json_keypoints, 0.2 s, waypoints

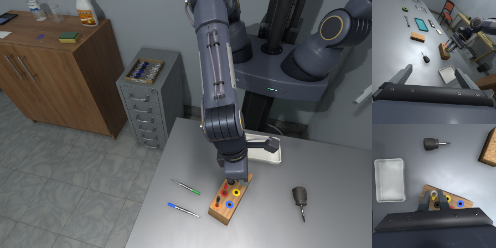R 572 72 81, -10 33 -94, 96 30 0, 22. L 352 321 220, 73 -45 -51, -30 -88 36, 110. Camera 888 75 632, -57 -32 -75, -45 89 -3
{"right": {"points": [583.9, 32.7, 194.3, 552.4, 65.8, 81.4, 592.1, 78.1, 81.6]}, "left": {"points": [263.7, 375.4, 280.2, 332.5, 263.5, 243.1, 371.1, 378.3, 196.0]}}

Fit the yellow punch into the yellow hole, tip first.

{"right": {"points": [583.9, 32.0, 194.1, 562.8, 68.7, 81.3, 581.9, 74.6, 81.5]}, "left": {"points": [263.6, 375.2, 280.2, 332.4, 263.3, 243.0, 371.1, 378.2, 196.1]}}
